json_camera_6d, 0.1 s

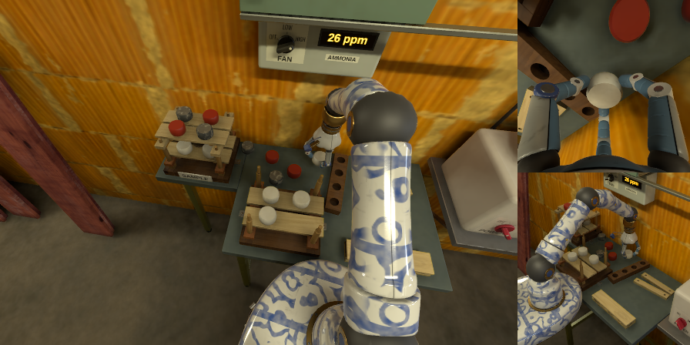R 224 -53 879, 0 57 82, -10 -82 57, 49, tips 0 -32 146, 29 17 146, -28 17 146. Base. Head 18 55. Camera 1556, 0 -57 -82
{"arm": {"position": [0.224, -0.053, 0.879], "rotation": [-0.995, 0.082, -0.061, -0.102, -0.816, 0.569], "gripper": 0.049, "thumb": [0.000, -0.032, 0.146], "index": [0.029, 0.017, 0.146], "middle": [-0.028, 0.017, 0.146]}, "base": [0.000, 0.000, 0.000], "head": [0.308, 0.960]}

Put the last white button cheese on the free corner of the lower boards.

{"arm": {"position": [0.212, -0.055, 0.826], "rotation": [-0.995, 0.081, -0.061, -0.101, -0.813, 0.573], "gripper": 0.034, "thumb": [0.000, -0.028, 0.145], "index": [0.023, 0.014, 0.145], "middle": [-0.023, 0.014, 0.145]}, "base": [0.000, 0.000, 0.000], "head": [0.308, 0.959]}
